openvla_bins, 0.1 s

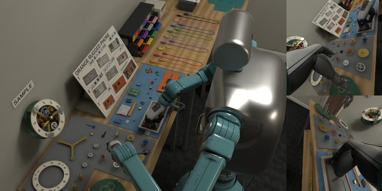R 50 147 1532, -1 69 72, -90 30 -31, 0, tips 21 43 80, 18 43 123, 6 44 74. L -100 260 1264, 1 68 73, 50 63 -59, 96, tips 15 12 123, 21 -106 124, 4 -106 125. Base. Camera 1253, -1 -68 -73

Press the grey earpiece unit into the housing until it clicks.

128 128 128 128 128 128 0 128 128 128 128 128 128 128 128 128 128 128 128 128 128 128 255 128 128 128 128 128 128 128 128 128 128 128 128
